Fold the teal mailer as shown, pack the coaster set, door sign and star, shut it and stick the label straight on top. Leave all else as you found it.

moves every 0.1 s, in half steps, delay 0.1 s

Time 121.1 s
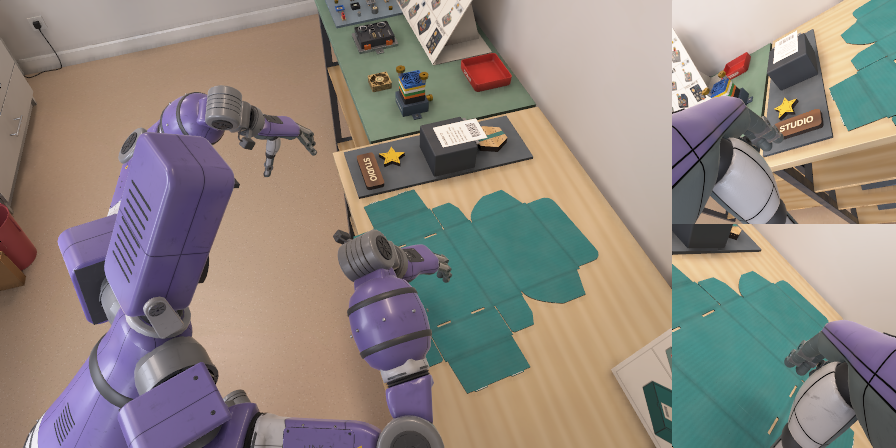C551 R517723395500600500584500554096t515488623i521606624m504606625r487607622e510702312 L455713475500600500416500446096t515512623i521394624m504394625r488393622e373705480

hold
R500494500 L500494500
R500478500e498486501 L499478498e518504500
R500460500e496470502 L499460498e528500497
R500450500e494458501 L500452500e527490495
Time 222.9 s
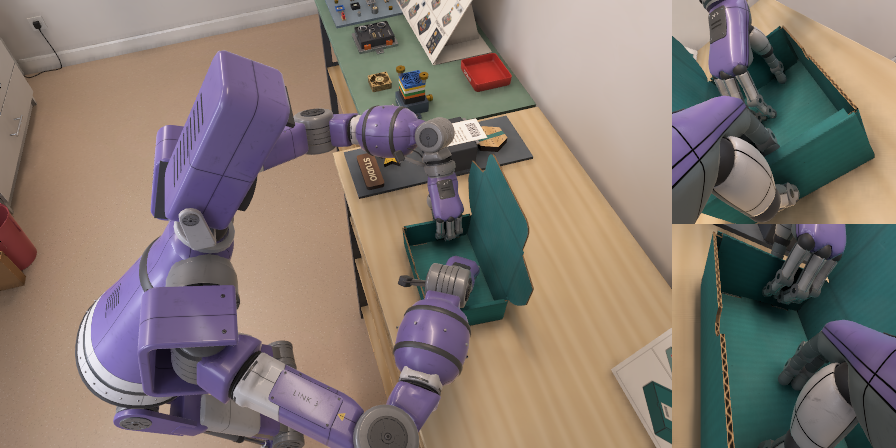C551 R540752407501600501543499590058t515510624i520581626m504585625r487586622e500707316 L537748446500600500480500598004t515461623i520443625m504441623r488440621e469712498

hold
R499474498 L501498497t503480492i500513495m500503499r500502499
R499432498 L501500497t502484494i501510496m500502499
R500402500t500499501i501502500m500501501 L500502500t502487496i501509497m500501500r500501500
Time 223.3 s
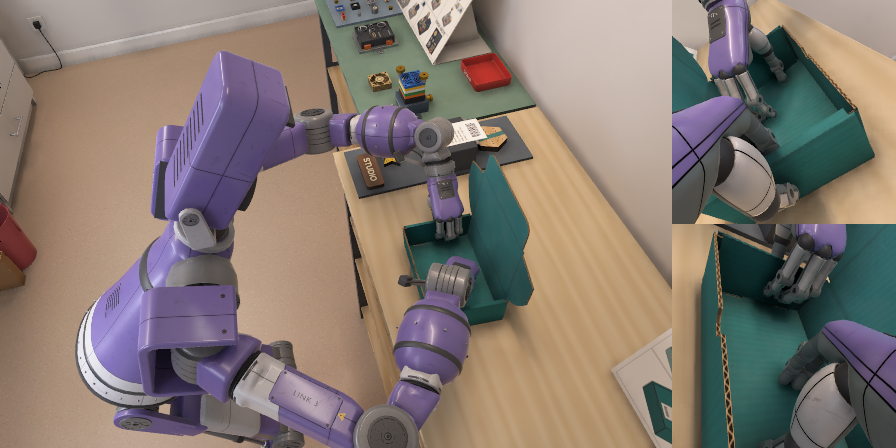C551 R540751407500600500543500590060t515509624i520583626m504585625r487586622e500706316 L537748446500600500480500598004t515461623i520443625m504441623r488440621e469712498

R493406504500502500500t500502500i501499499m500498500r500497500 Lt501490496i500507497
R478424518504518498500t500506500m500499500e509462509 Lt501491497
R461448534504536495500t500502500i500499500m500498500r500498500e509470513 Lt500492498i499506498m500501500
R447474544505546493500e513482525 Lt500493498
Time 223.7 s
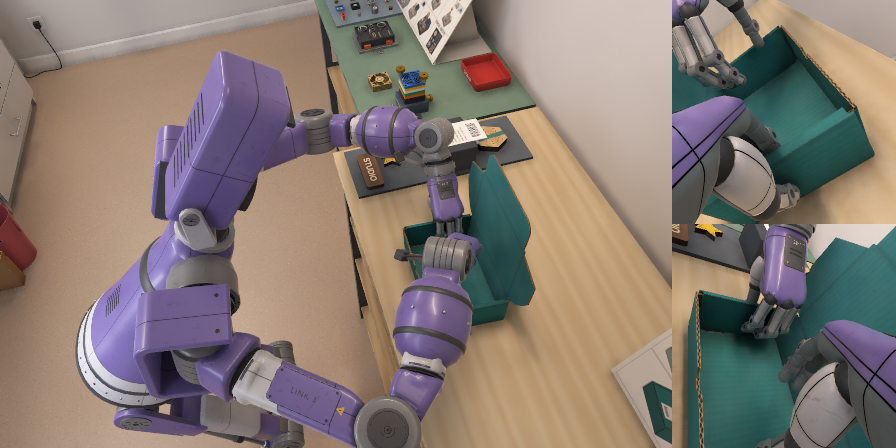C551 R538732408501600501548498588058t515511624i521583625m504584625r487584622e502698317 L537748446500600500480500598005t515462623i521442625m504441624r488440621e469712498

R440486553509552491500e518490542 Lt500492497
R438490553510556490500i500499500
R441490554510558490500 Lt501492498
R442494558510556493500 Li500506498
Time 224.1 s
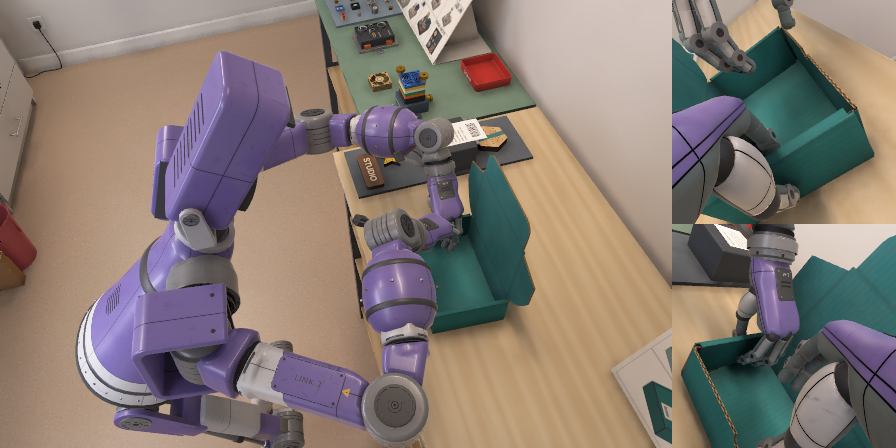C551 R526728419509599505576490565057t515511624i521583626m504583625r487584622e506695325 L537748446500600500480500598006t515462623i521442625m504440624r488440621e469712498

R451500560508552494500
R462512570504544495500e509490629
R475524572501536497500e501478617 Lm500502499r499501499
R488528550500520500500e496486574
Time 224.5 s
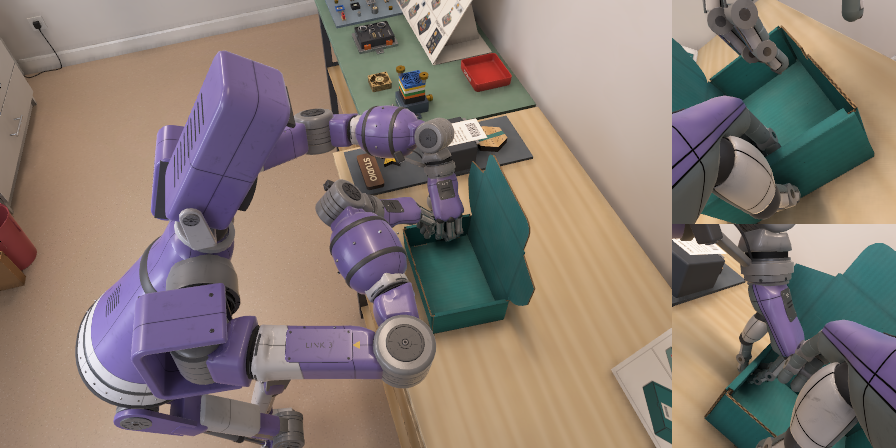C551 R516728432516599506593483532057t515511624i521583625m504583625r487584622e510695350 L537748446500600500480500598006t515462624i521442625m504440624r488440621e469713498

R497526520500506500500e498502526 Le501492502
R499518503
hold
hold
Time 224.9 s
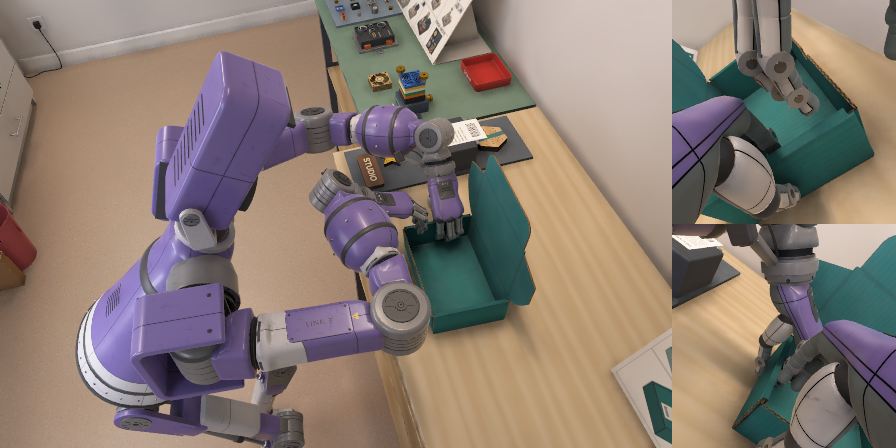C551 R514733438517598504596483523057t515511624i521583625m504583625r487584622e509694360 L537748446500600500480500598006t515462624i521442625m504441624r487440621e469712498

hold
hold
hold
R498498501
hold
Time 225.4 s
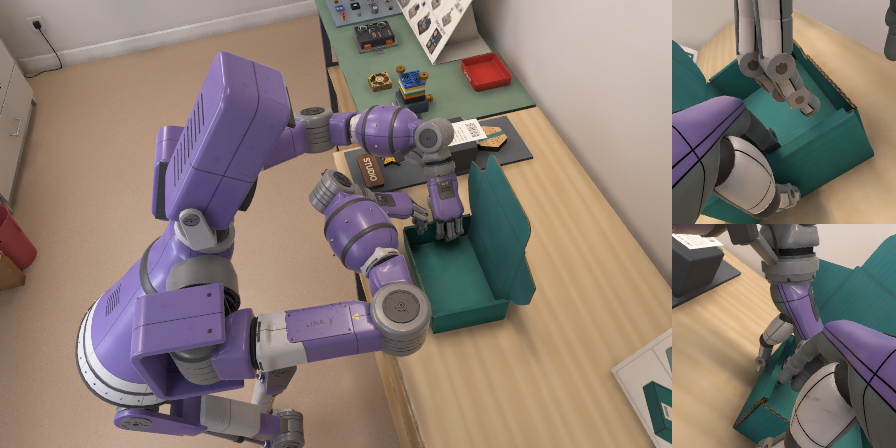C551 R514733438517598504596483523057t515511624i521583625m504583625r487584622e509694360 L537748446500600500480500598006t515462624i521442625m504441624r487440621e469712498

hold
hold
R499510498500498500500
R498518496
R499522498500498500500
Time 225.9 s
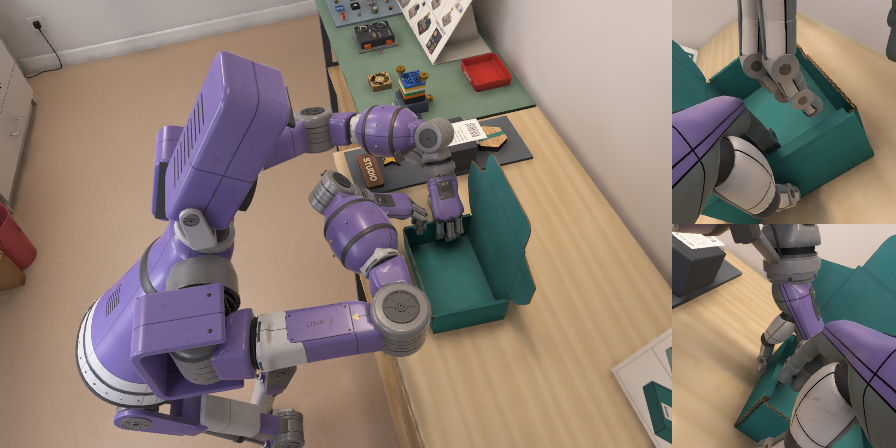C551 R514734438517598504596483524057t515511624i521583625m504583625r488584622e509694360 L537748446500600500480500598006t515462624i521442625m504441624r487440621e469712498

R500520500
R499520498
R498522496
R499524498
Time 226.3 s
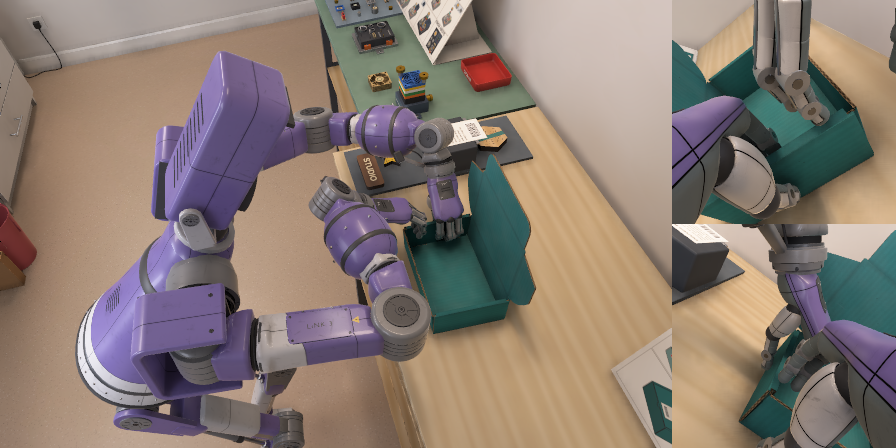C551 R514737438518598505595481524057t515511624i521584625m504583625r488584622e509696359 L537748446500600500480500598006t515462624i521442625m504441624r487440621e469712498

R501526497 L500500500t500494498i500505499r501500500
R501530497 Lt500498500i500502500m500501500r501500500
R501532497 Lt501500500i500499500m500499500r500499500
R501534497 Lt501501500m500498500r499499500
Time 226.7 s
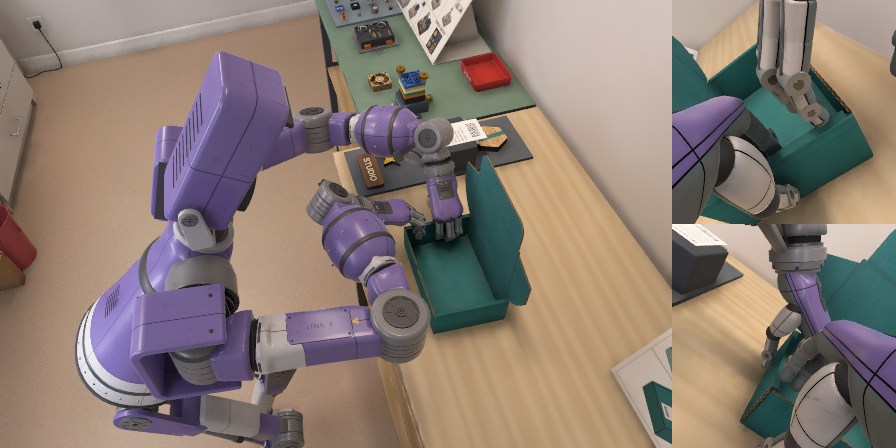C551 R514737438520598507595479524058t515511624i521585625m504583625r487584622e509697359 L537748446500600500480500598007t514463624i521441626m504440624r488440621e469712498

R503538496i500497501 Lt501501500i500498500
R503540496i500496502 Li500499500m500499500r500501500
R503542496i500495502 Lm500501500
Lm500503500
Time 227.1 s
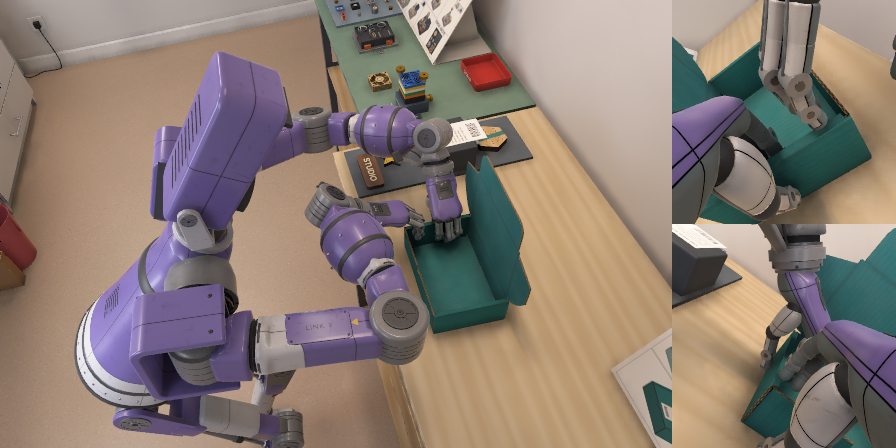C551 R513738438522597508594477524059t515511624i521587625m504583625r487584622e509698358 L537748446500600500480500598010t514464624i521440626m504439624r487439621e469712498

R505542497i501492501
Ri501491501
Ri501490501
Ri500489501
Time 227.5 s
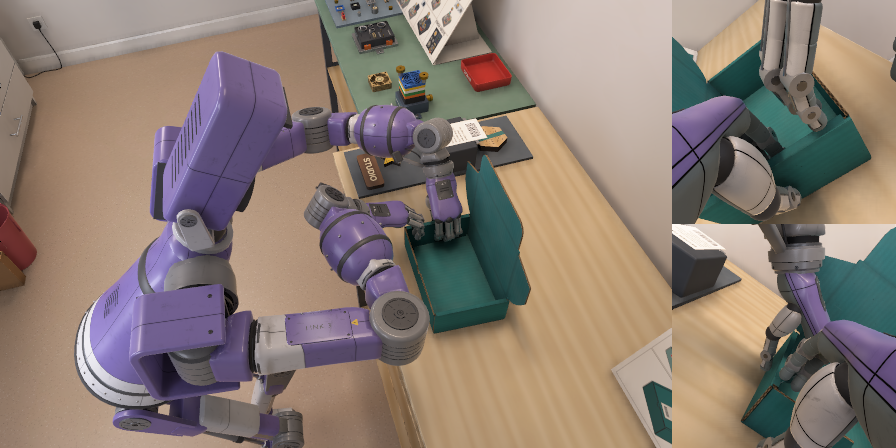C551 R513738438523597509594476524059t515511624i521587625m504583625r487584622e509698358 L537747446500600500480500598009t514464624i521440625m504441624r487440621e469712498

Lt500500499
Ri500488501
Ri500487501 Lm500501499
L506504503
Ri500486500 L509504504
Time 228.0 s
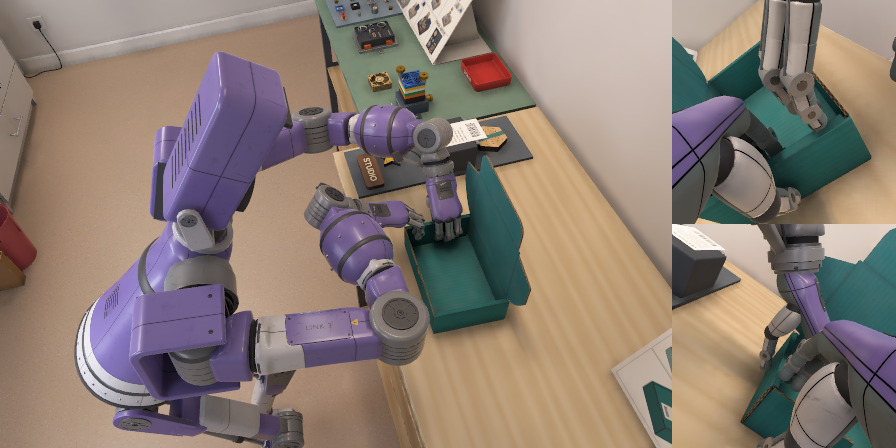C551 R513738438523597509594475524059t515511624i521586626m504583625r487584622e509698358 L537747446500600500480500598009t515465624i521440625m504441624r487440621e469712498

hold
Ri500486500 L506504503
Ri500485500
Lm500502500
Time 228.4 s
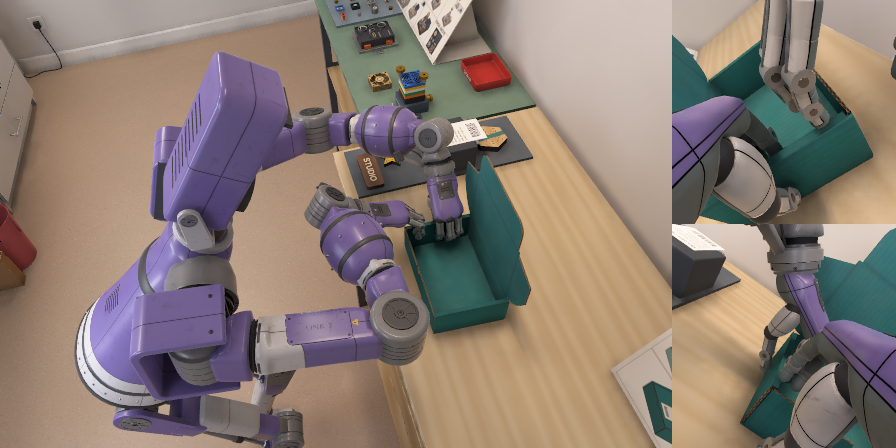C551 R514738438523597509594475524058t515511624i521585626m504583625r488584622e509698358 L537748446501600500480500598009t515465624i521440625m504441624r487440621e469712498

R501540497
R501526497i500484499
R500508496490498515500e503488496
R499474489491486514500i500483499
R499442480492472511500t500496500i500487500m500504500r500503500 Lt500502500i500498499m500500499r500498500
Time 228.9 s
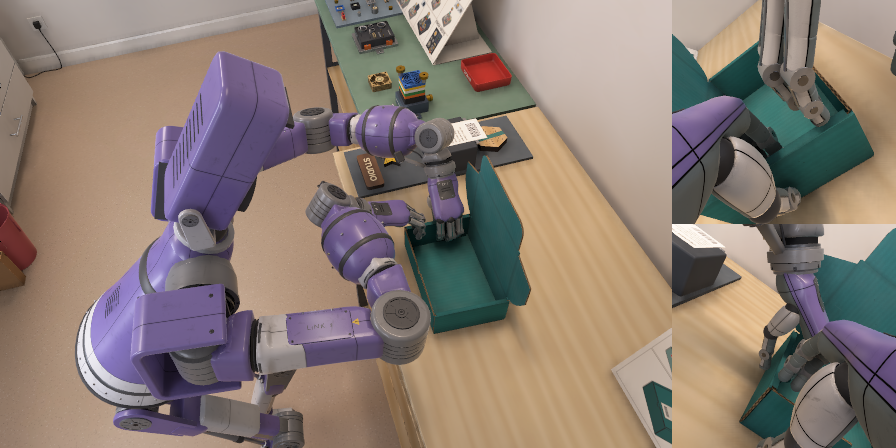C551 R514737438521598507594478524058t515511624i521584626m504583625r488584622e509697358 L538748446500600500480500598009t515465624i521440625m504441624r487440621e469712498

R517436464493460508500t500491500i500510501m500509500r500509500 Lt500508501i500493500m501493500r500493500
R539456445494450510500t500486500i500523501m500514500r500514500 Lt501510500m501491500r500493501
R558476431492446511500t500485500i500525500m500516500r500516500 Lt501507500m500493501
R564492425490448512500t500485499i500522498m500514500r500514500e475496377 L501494497t500502500
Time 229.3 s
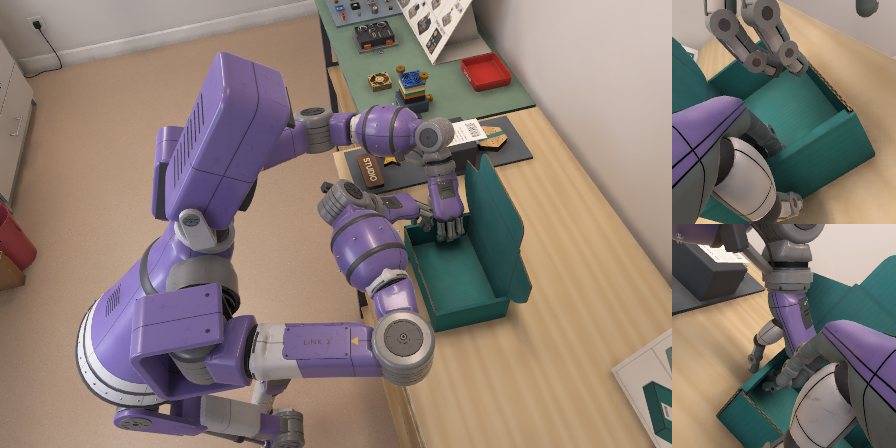C551 R517727431513599506585486550071t515502625i521584626m504592626r487593622e510691342 L538748446500600500480500598021t515471624i521434625m504436624r487434621e469712498

R569502429490448512500e472500401 L501458497501498502500t500505501i500494500m500494501r500494500
R570510440492448511500e476504429 L500422500498492501500t500511501i500489500m500489501r500489500
R567532469493454508500 L500416509493484504500t500513500i500487500m500487500r501488500
R562560494494462506500m500501500 L498430526488474507500m500491500r500491500
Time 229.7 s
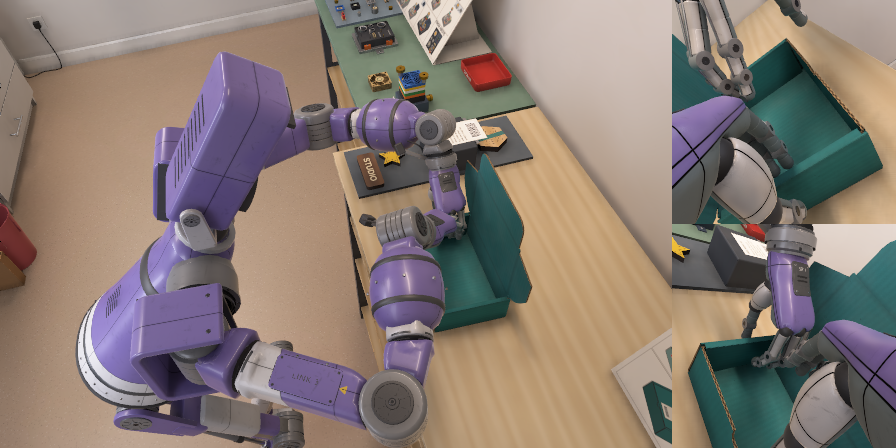C551 R530726416503600503561496579096t515488623i521605624m504606626r487606622e504691321 L538740446500600500477500597036t515479625i521427626m504427625r487427622e470708498

R540584506495478503500 L498454547479462511500r500495500
R518594504 L495470559472454515500
R503584501 L494482562470452516500
R500568500e495528498 L498484560470452516500
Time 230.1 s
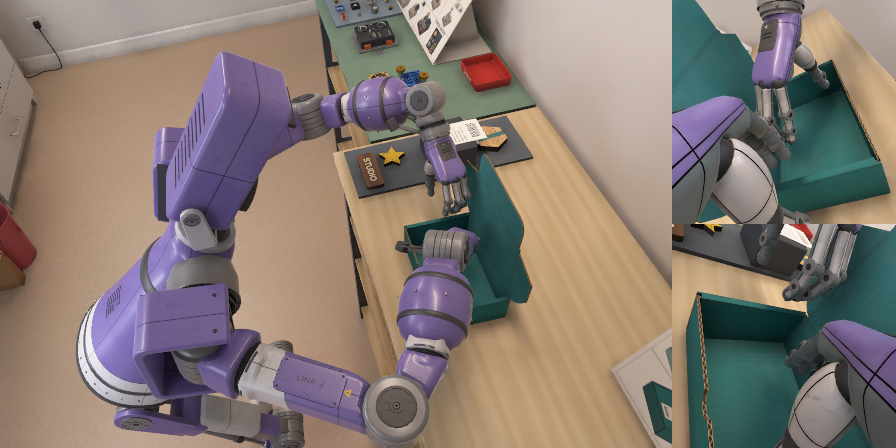C551 R539742415499600500546500589096t515488623i521606624m504606626r487607622e505699323 L537728454494599485453511588054t515487624i521419625m504419625r487418622e465706504

R500554500 L505488556470450516500
R500542500 L511490551468450517500
R499526498 L523496542468450517500
L534500534470452516500e479504511
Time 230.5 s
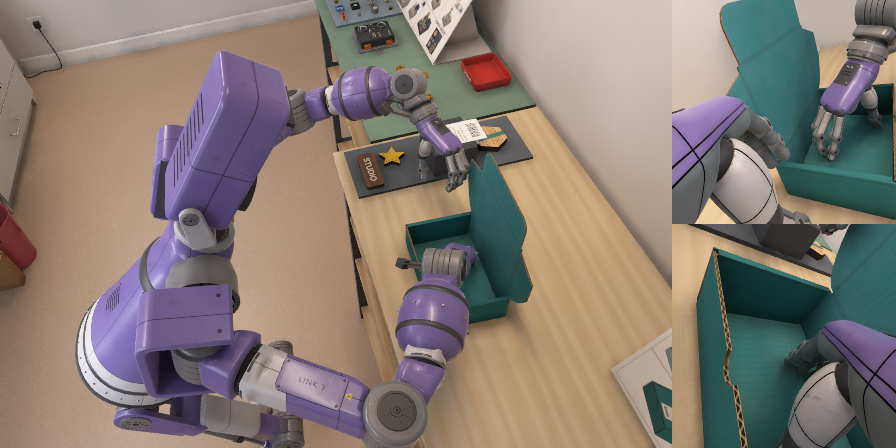C551 R540753416501600501546499589096t515488623i521606624m504606625r487607622e504704323 L538725465493591460423521561054t515488624i521419625m504419625r487418622e455708511

L546504527470450516500e489504506
L553506519470452516500e497506499
L558510515470450516500
L559510514470450516500
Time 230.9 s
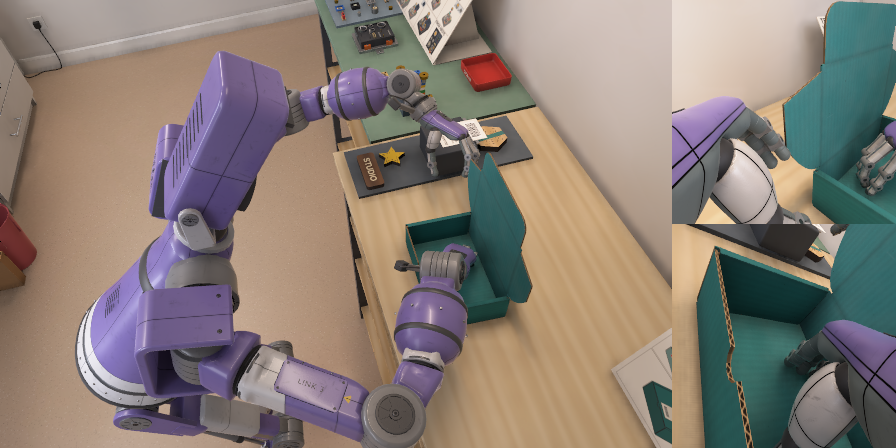C551 R540753416502600502546497589096t515488623i521606624m504606625r487607622e503704322 L546724470501580439405520525054t515488624i521419625m504419625r487418622e452709512

L559510514470450516500
L558510510470452516500
Rm500501502 L555510505471452513500
L549508494473456512500
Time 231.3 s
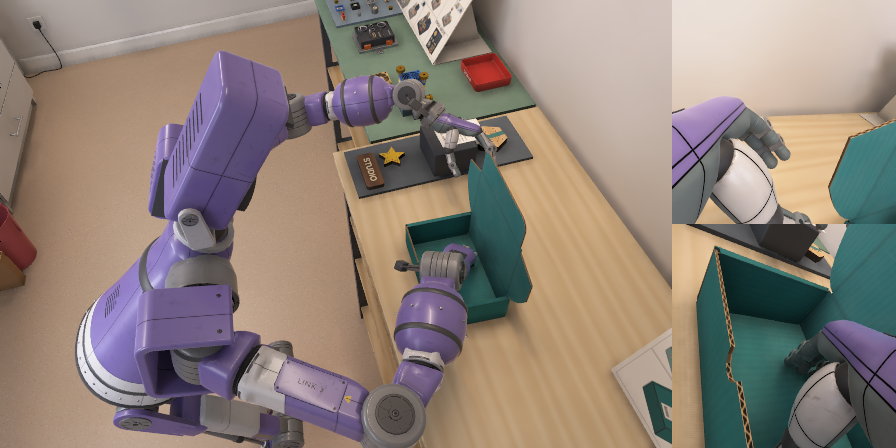C551 R540753416502600502546497589096t515488623i521606624m504606625r487607622e503704322 L559726472516565426401509487054t515488624i521419625m504419625r487418622e454710510

L536506470484472508500
Rt500501500m499501501 L526506447
R499520498 L513504461e512496493
L506502486e504494500
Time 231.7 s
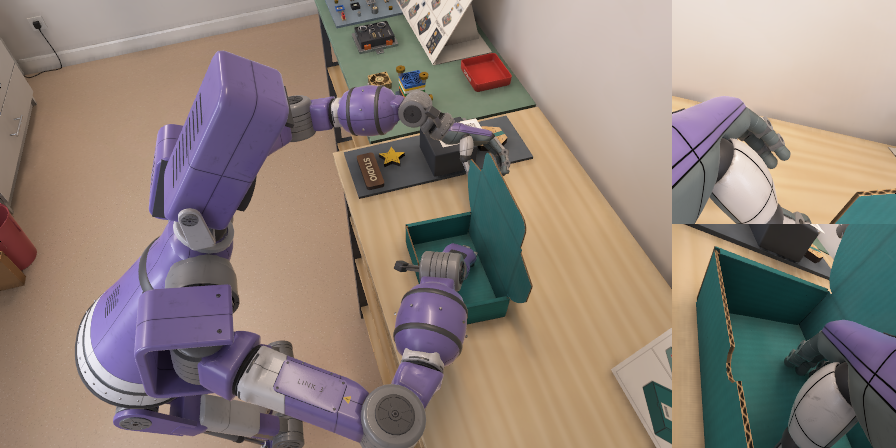C551 R540753415502600503546497589096t515488623i521606624m504606625r487607622e503704322 L567726466528557423406500465054t515488624i521419625m504419625r487418622e458711508

Rt501502500
hold
Rt501504501
Rt500502501
Rt500501501i500498501m500499501 L501502502
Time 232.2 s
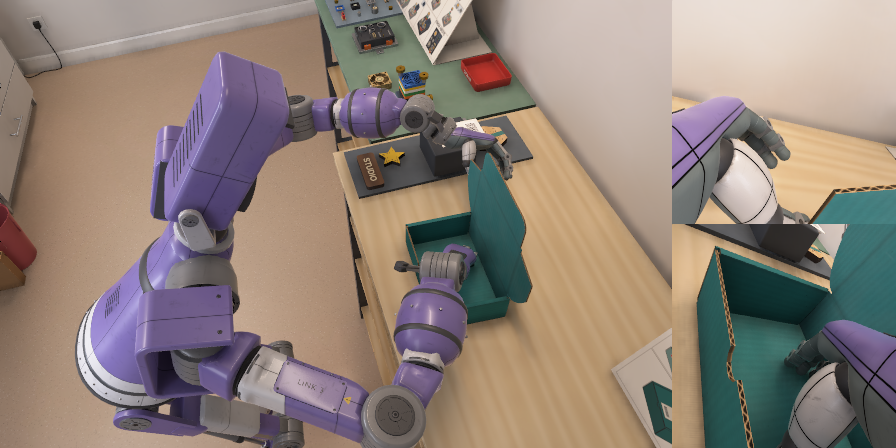C551 R540753415502600503546497589096t515488622i521606624m504606625r487607622e503705322 L568726464529557423406500465054t515488624i521419625m504419625r487418622e458710508

Rt500505501i500496501m500498500
Rt500507502i500495502m500497501
Ri500498501m500498501
Rt500506502i500501500
Rt500504502m500499501
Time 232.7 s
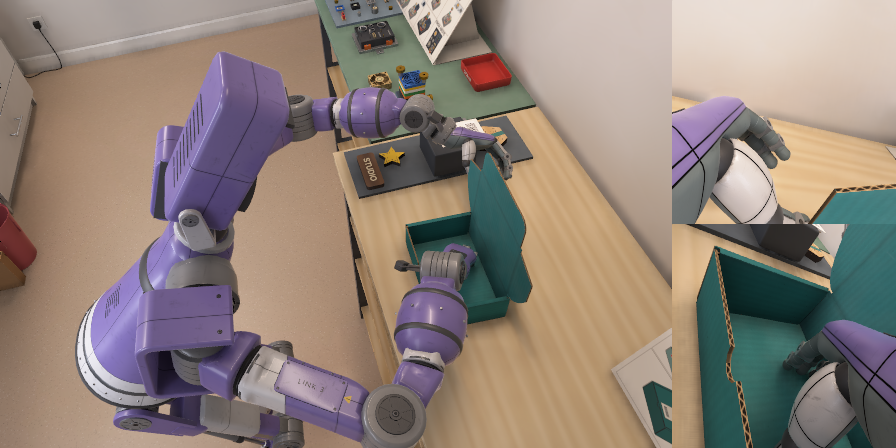C551 R540753416502600502546497589096t515489623i521602626m504606625r487607622e504705323 L568726464529557423406500465054t515488624i521419625m504419625r487418622e458710508

Rt500502501i500503499 L494502501
L481500499
Rt500501500m500500501 L472500494500502500500
L467500488
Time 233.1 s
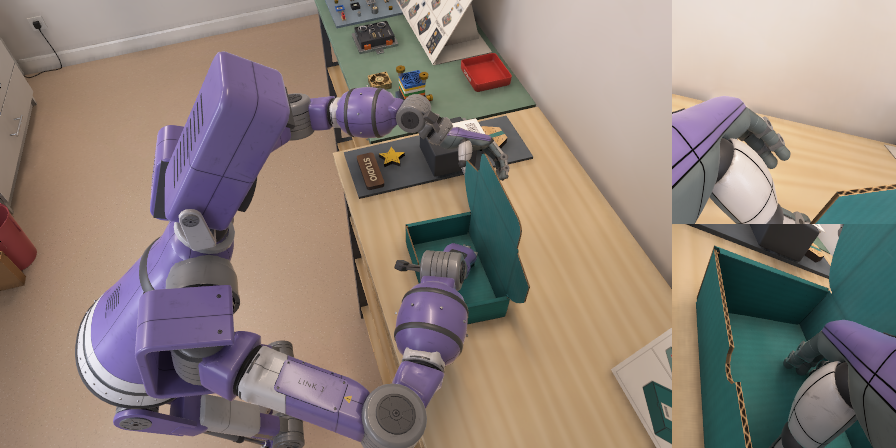C551 R540753416501600502546497589096t515488623i521604625m504606625r487607622e504705323 L566726464529557423406500465054t515488624i521419625m504419625r487418622e456710509

L466500482
L467500472t501502500
Rt500501501 L471498463
L477494456t501503500
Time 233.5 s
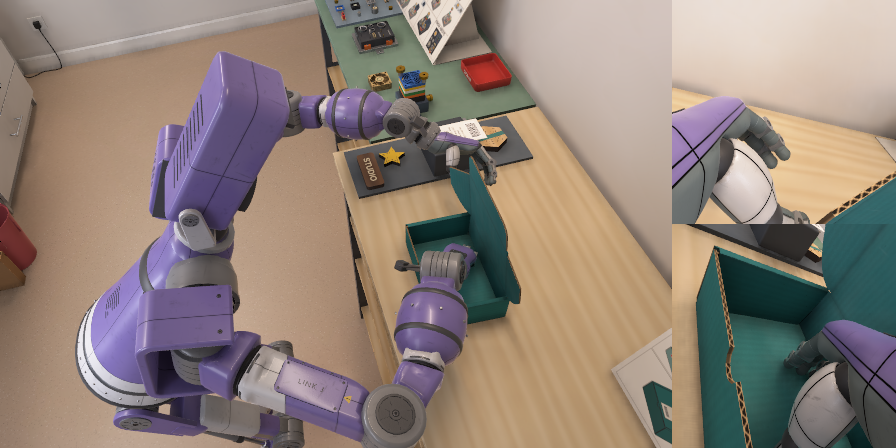C551 R540753416502600502546497589096t515488623i521604625m504606624r487607622e504705323 L558726459528558423406501466052t514486624i521419625m504419625r487418622e451709512

Ri500501500 L488492448t502505501
L504492444498500501500t504507501
L520492444t506508501e534502479
Ri500501500 L534494453t507507501e543500475
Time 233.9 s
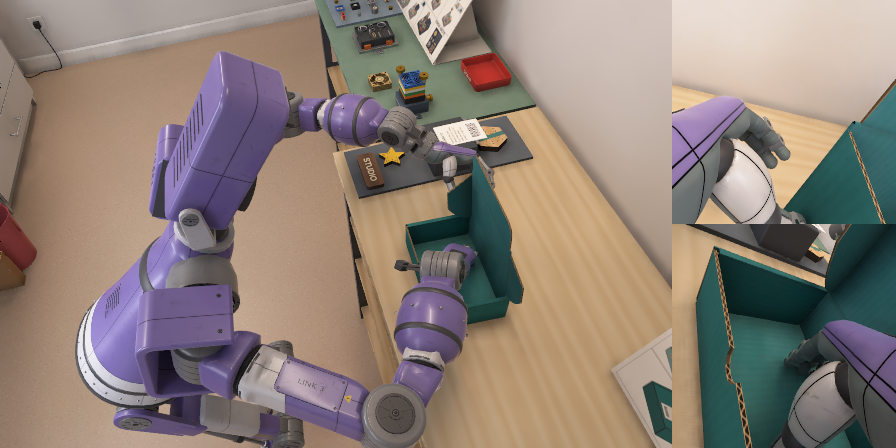C551 R540753416502600502546497589096t515488623i521605625m504605625r487607622e504705323 L556724449528557423406500466054t512487624i521419625m504419625r487418622e452710512

L543498466t506503500
L548502479t506501500
L543502491t504498500
L533502498t503496500
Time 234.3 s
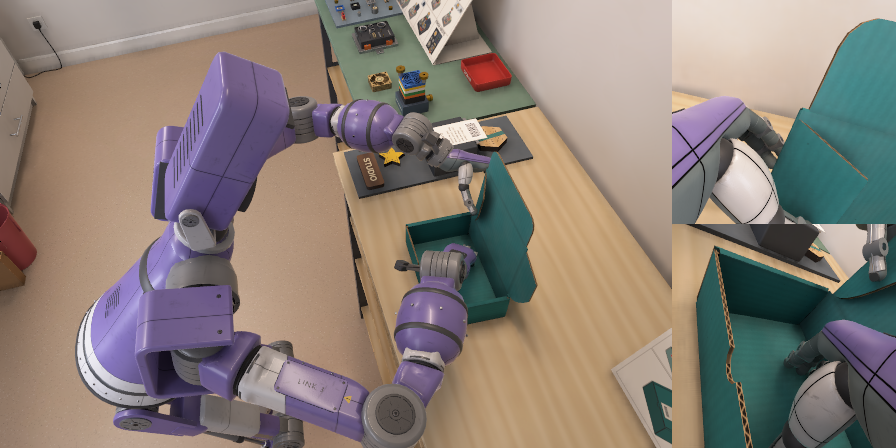C551 R540753416502600502546497589096t515488623i521604625m504606624r487607622e504705323 L564724443528557423406500466060t516494624i521419625m504419625r487418622e460710506

L522502502t502495500
Lt501494500
Lt501493500
Lt501492500
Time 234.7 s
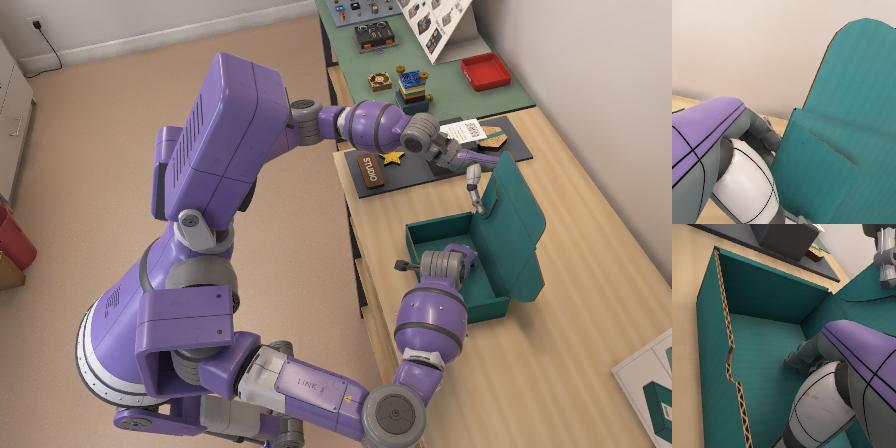C551 R540753416502600502546497589096t515488623i521604625m504606624r487607622e504705323 L567724443528557423406500466060t517493624i521419625m504419625r487418622e464710504

Lt501492500
Lt500492500
Lt500492500
hold
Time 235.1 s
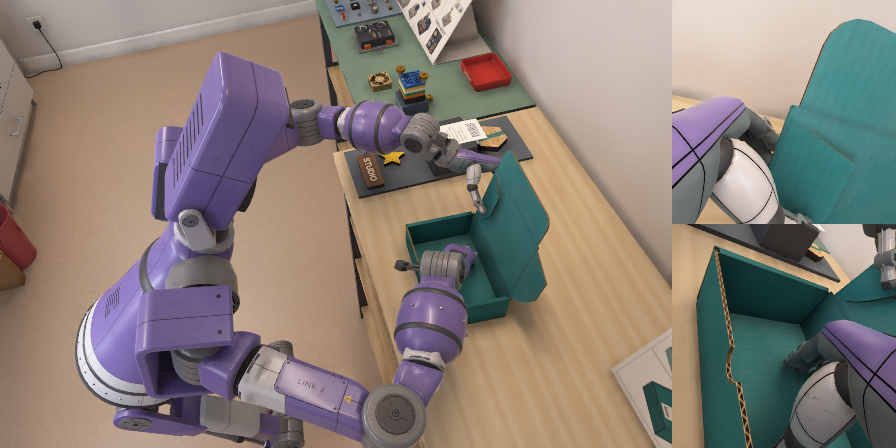C551 R540753416502600502546497589096t515488623i521604625m504606624r487607622e504705323 L567724443528557423406500466057t516490625i521419625m504419625r487418622e464710504

Lt500492499
hold
hold
hold
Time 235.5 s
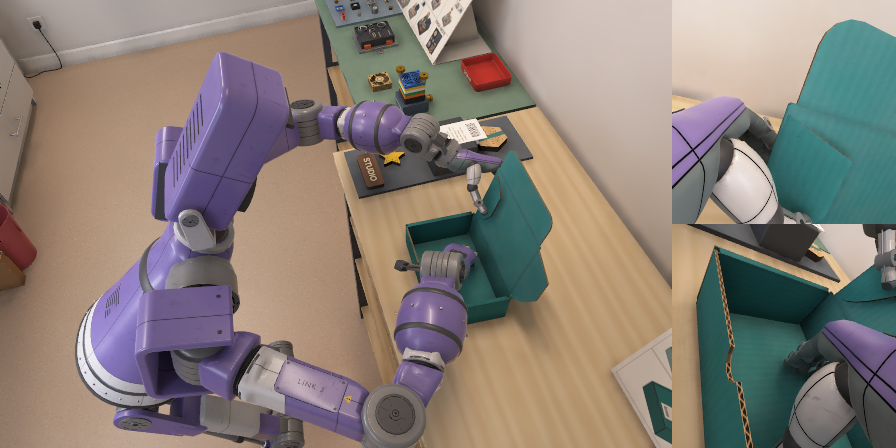C551 R540753416502600502546497589096t515488623i521604625m504606624r487607622e504705323 L567724443528557423406500466054t516488624i521419625m504419625r487418622e464710504

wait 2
Lt500494500
hold
L486500508
L453500514t499493500
L437500538t499495500
L446502574
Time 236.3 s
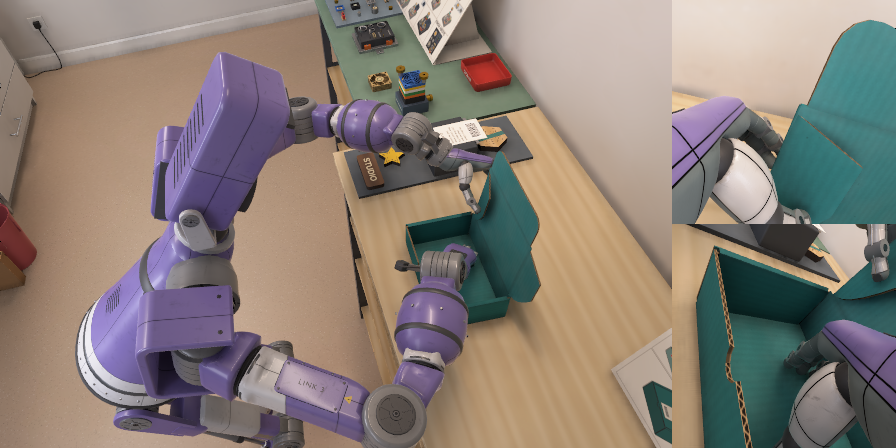C551 R540753416502600502546497589096t515488623i521604625m504606624r487607622e504705323 L561723445528557423406500466050t515484624i521419625m504419625r487418622e460710507

R499496498 L461500589505504502500t500504500i500496500m500496500r500495500
R499454498 L464500582513512502500t500514500i500490500m500490500r500490500e452472530
R500414496t500507502i500493501m500491500r500487500 L451494558522524504500t500520500i500485500m500485500r500486500
R500394487501502502500t500512503i499490502m500491500 L428490527534536505500t500520500i500487500m500483500r500487500
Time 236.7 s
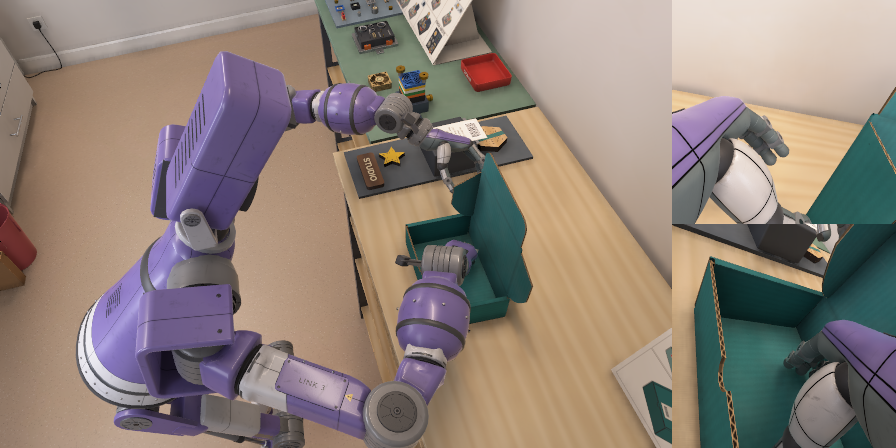C551 R540747415500600501546499589096t515489623i521604625m504606625r487606622e504703323 L552723462524562425404501471065t515491625i521411626m504411625r487411622e447707515

R502412461508512507500t500505501i500501500m500499500r500501499e488462461 L412490501543544504500t500517499i500486499m500485500r500489500
R507434428521526514500t500506499i500502498m500498500r500503499e467480425 L409490494546548505500r500492500
R510454404530534518500t500507499i500499498m500493500r500496500e447498401 L411496482545546503500i500495499r500493500
R509466398534536521500t500509499i500493499m500488500r500488500e435508399 L419500464540544499500
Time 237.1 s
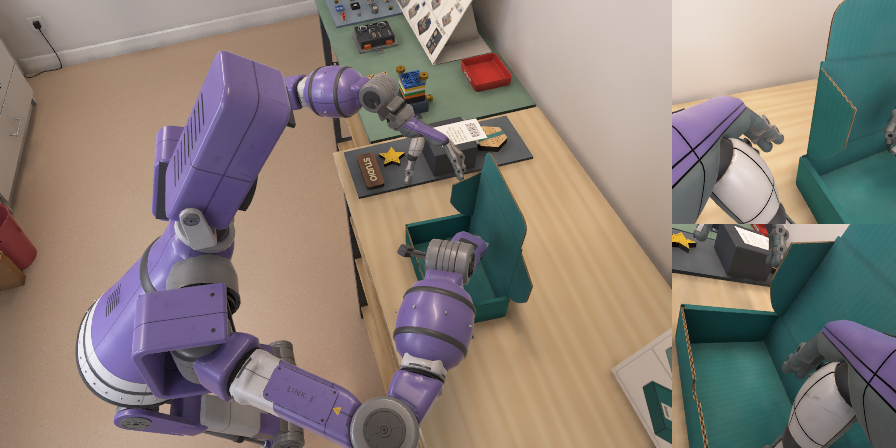C551 R540730405495599511557494582084t515499625i521597626m504599625r487600621e501695314 L533722463501582443400503502096t515511623i521395624m504394626r487397622e441701519

R514472395534538521500t500511500i500491499m500488500r500488500e431508408 L436510439537544496500
R523480399531538520500t500504500i500490500m500489500r500489500e432508423 L467514413533542494500
R522488427522528516500t500504500i500496500m500495500r500495500e454502452 L490514426524530494500
R513496468t500503500i500495500m500496500r500496500 L500506466
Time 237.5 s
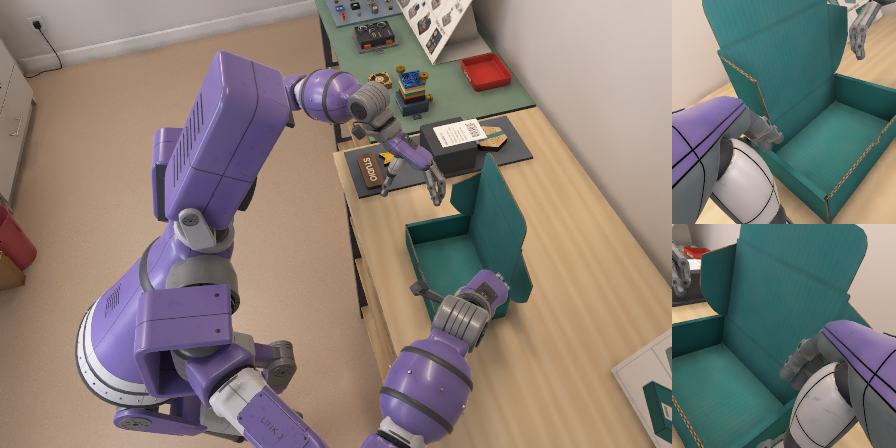C551 R543725387488593534576487563062t515509624i521586625m504585625r487586622e487697295 L522724453491593465405502530096t515512623i521394624m504394625r487393622e443699518

Rt500504500i500498500m499500500
Rt500501500i500499500m500499500
Rt500501500i500499500m500499500
hold
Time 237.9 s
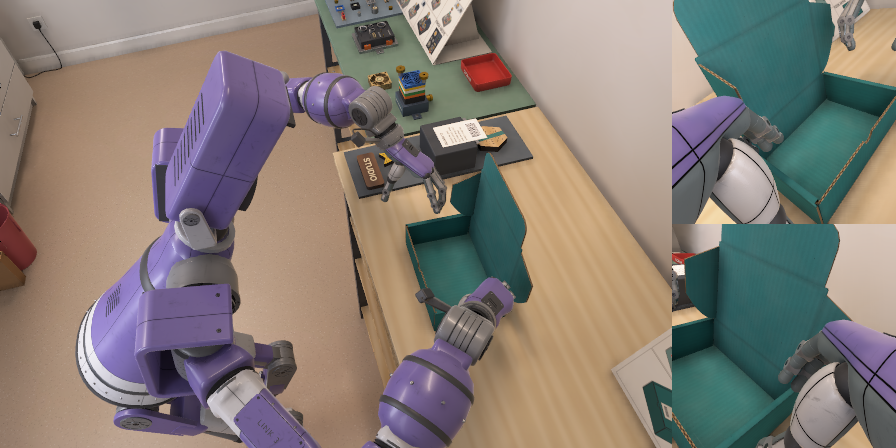C551 R544724383487592538580487559056t515512624i521583626m504582625r488582622e485696293 L521725449491595470406502535096t515512623i521394624m504394625r487393622e446699517

R500500500
hold
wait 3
R514500479507508505500 L502504474507510496500
R530502459516518509500 L504506448513518495500
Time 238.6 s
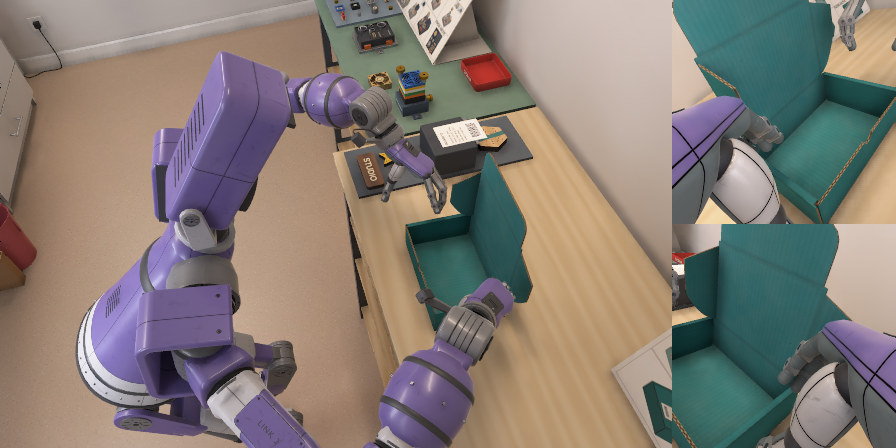C551 R544724383487591538580487559054t515512624i521582626m504582625r488582622e485696293 L522725448491595470406502535096t515512623i521394624m504394625r487393622e446699517

R540504447519522510500 L506508434517522493500
R542504451520524512500 L507508433518524491500
R560502459526530515500 L521512425521528489500
R584506471533538519500 L542518417524532490500
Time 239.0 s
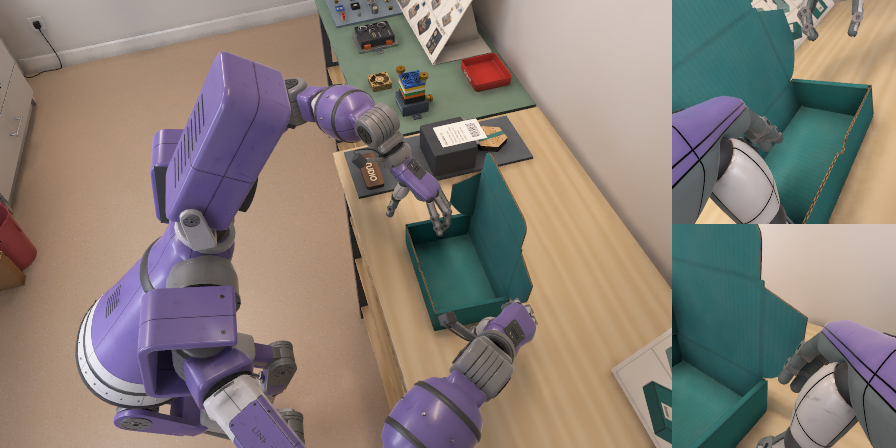C551 R553724373487583554590487542054t515512624i521582626m504582625r488582622e481698290 L523727435493598484414502551096t515512623i521394624m504394625r487393622e457700511

R597512491534538521500 L567524426521528489500e584496428
R600512510533538519500 L579532444516522487500
R593510525530538518500e543514547 L560558473509512491500
R581510536527536517500e541508548 L533588489504504495500
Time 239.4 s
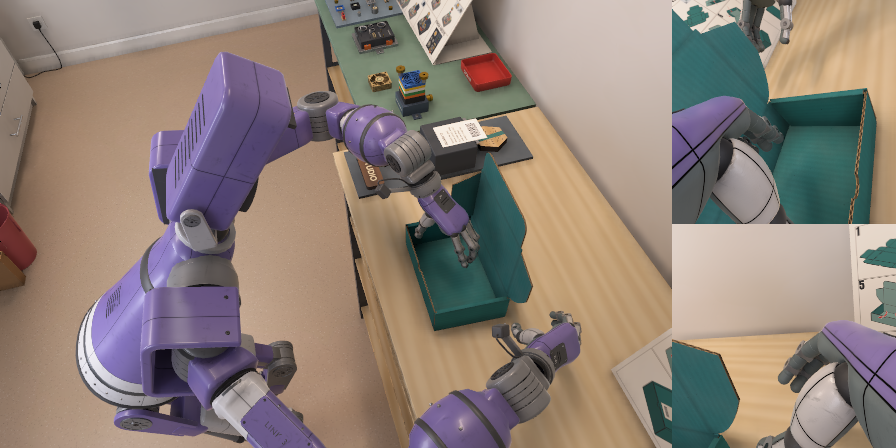C551 R573725373493566575599494514054t515512624i521582626m504582625r488582622e486703295 L537733421499600499425500566096t515512623i521394624m504394625r487393622e474701497

R548508552519522510500t500499500e532502539 L512594498
R512506561 L504582500
R497500545 L501562502499500498500
L498548501
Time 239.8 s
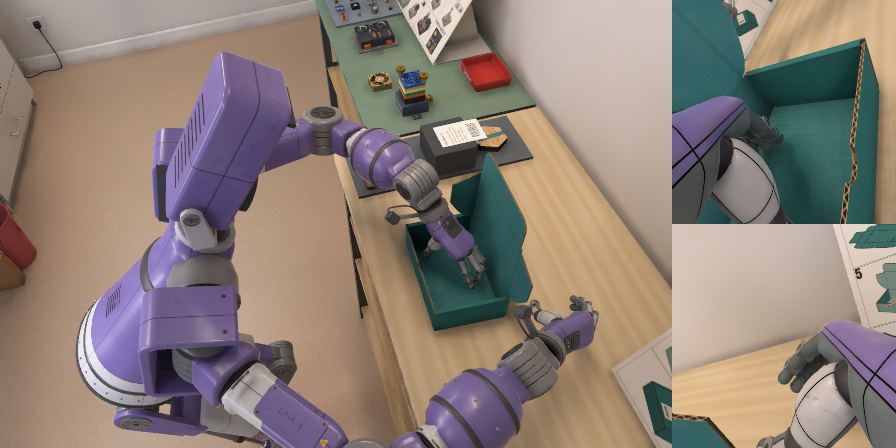C551 R582726384499557582600500501055t515512624i521582626m504582625r488582622e493703304 L540751421500600500426500567096t515512623i521394624m504394625r487393622e474709494

L498526501
L498522501
Lm500499501
Lt501500500
Lm500498501
